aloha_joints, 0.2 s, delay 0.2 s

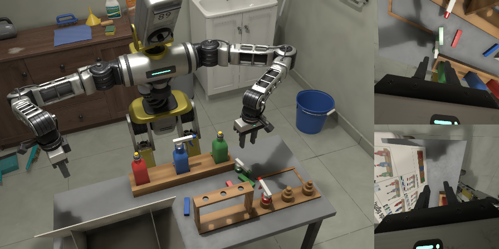R joints 84 82 -68 107 -86 106 -78, 370 -411 282, 0 1 -100, -97 -24 0, 34. L joints 90 64 -92 118 90 -86 63, 382 252 190, 0 -4 -100, 17 -99 4, 38. Torso joints 416. Base. Camera 1187 -176 1101, -72 18 -67, 29 95 -6
[1.565, 1.120, -1.606, 2.063, 1.575, -1.504, 1.108, 0.35, 1.468, 1.426, -1.185, 1.867, -1.494, 1.842, -1.369, 0.31, 0.416, 0.000, 0.000, 0.000]

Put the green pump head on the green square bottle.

[1.365, 1.130, -1.686, 2.048, 1.425, -1.283, 1.164, 0.35, 1.465, 1.428, -1.187, 1.868, -1.495, 1.837, -1.370, 0.31, 0.418, 0.000, 0.000, 0.000]
